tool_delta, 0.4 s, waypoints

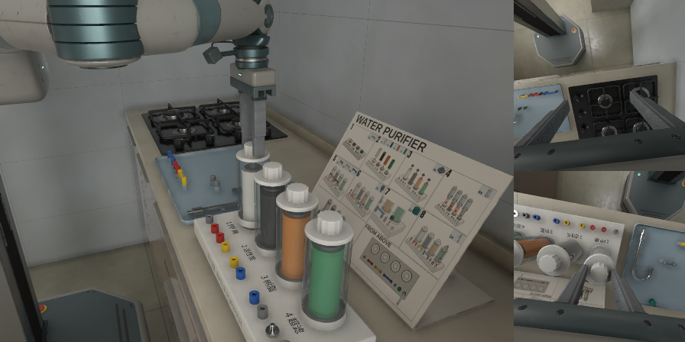R -11 296 802, 0 100 0, -40 0 92, 49. L -472 80 1529, 0 100 0, -38 0 93, 128. Base. Camera 532, 0 40 91, 100 1 0

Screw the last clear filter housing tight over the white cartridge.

R500499500500500460500 L500500500500500500500 B500500500
